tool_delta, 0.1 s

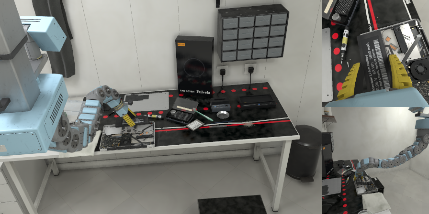R -267 1187 1579, 50 87 2, 3 0 -100, 65. Base. Camera 1259, -5 57 82, 100 8 0

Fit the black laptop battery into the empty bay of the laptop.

R501500500500500500489 B500535501
